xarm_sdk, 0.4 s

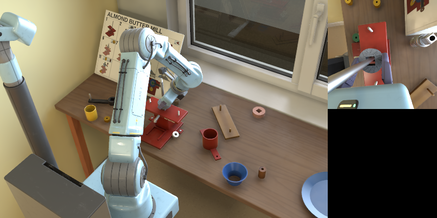R 543 189 136, -6 57 -82, 99 11 0, 51. Camera -475 -620 1295, 56 46 -68, 58 -81 -7
arm.set_servo_cartesian([542.8, 189.1, 136.3, -179.9, -35.0, 96.1])
arm.set_gripper_position(605)

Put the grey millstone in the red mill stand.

arm.set_servo_cartesian([540.2, 190.9, 124.0, -179.8, -35.0, 95.6])
arm.set_gripper_position(493)
